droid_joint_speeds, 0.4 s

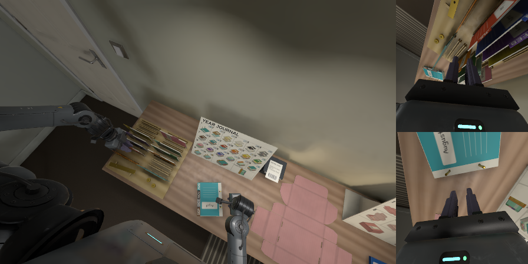R joints -27 3 -19 107 19 -80 61, 244 -156 100, -2 4 -100, 88 47 0, 24. L joints 27 94 -77 111 -41 6 40, 221 451 227, -5 -31 -95, 88 44 -19, 20. Torso joints 754. Base. Head 29 68. Camera 210 27 982, 33 18 -93, 48 -88 0

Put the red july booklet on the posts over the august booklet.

[0.00, 0.00, 0.00, 0.00, 0.00, 0.00, 0.00, 0.75, -0.12, -0.19, -0.02, -0.27, 0.11, -0.63, -1.05, 0.79, 0.000, 0.000, 0.000, 0.000, 0.00, 0.00]
